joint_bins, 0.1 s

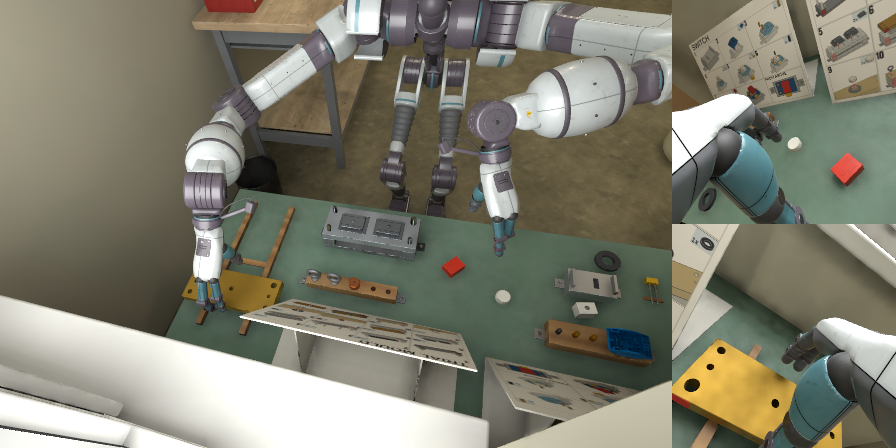R joints 101 48 -49 81 55 -73 24, 936 -384 75, 0 1 -100, 100 0 0, 110, tips 21 -7 153, 34 123 154, 10 123 155. L joints 149 52 -109 125 65 -90 104, 695 213 139, 0 0 -100, -85 -52 0, 76, tips 21 6 154, 25 -124 154, 8 -57 109. Torso joints 276. Base. Camera 1256 88 925, -52 -24 -82, -26 96 -11

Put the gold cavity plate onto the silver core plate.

128 128 128 128 128 128 128 235 128 128 128 128 128 128 128 128 128 128 128 128 128 128 128 128 183 128 128 128 128 128 128 128 127 129 128 128 128 128
